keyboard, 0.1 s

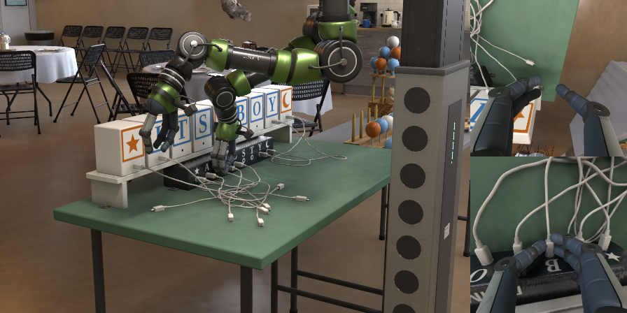R -36 492 1871, -12 99 -9, -48 -14 -87, 5, tips 0 -11 145, 12 11 146, -12 13 147. L -188 338 1501, -22 96 14, -53 1 -85, 22, tips 0 20 146, 12 -19 146, -12 -19 147. Base. Camera 1328, 0 24 97, 100 1 0

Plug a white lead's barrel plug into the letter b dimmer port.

R> x5 L> f6 w2 q2 l1
